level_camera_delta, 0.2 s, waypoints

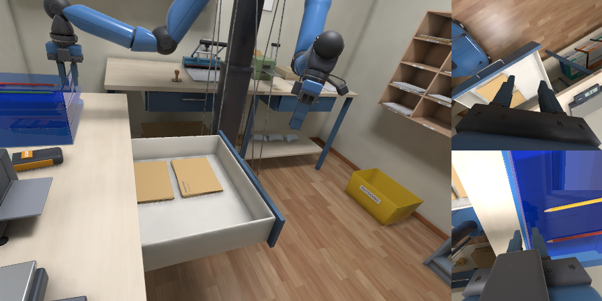R -504 313 823, -2 100 -3, -93 -3 -38, 24. L 250 261 624, -16 95 -25, -26 -29 -92, 49. Camera 629, 9 52 85, 99 -16 0

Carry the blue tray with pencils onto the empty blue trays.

R500500500500500501502 L500500500
